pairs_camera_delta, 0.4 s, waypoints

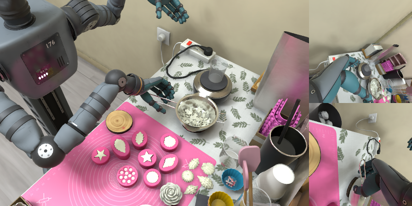R 34 5 843, 66 66 35, 23 -63 74, 40, tips 15 18 125, 21 72 125, 4 72 125, -12 73 122, -27 74 109. L 61 -294 822, 34 92 -21, -80 17 -57, 96, tips 15 12 123, 21 -106 124, 4 -106 125, -13 -107 122, -28 -104 102. Camera 729, 0 -61 -79

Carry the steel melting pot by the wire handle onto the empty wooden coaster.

R: position x=+0 y=+12 z=+16 rotation rx=+0.0 ry=+0.0 rz=+0.0 grip=-10 thumb thumb_x=+0 thumb_y=+9 thumb_z=-1 index index_x=+0 index_y=-3 index_z=+0 middle middle_x=+0 middle_y=-3 middle_z=+0 ring ring_x=+0 ring_y=-2 ring_z=+0 little little_x=+0 little_y=-1 little_z=+0 | L: position x=+0 y=+0 z=+0 rotation rx=+0.0 ry=+0.1 rz=-0.1
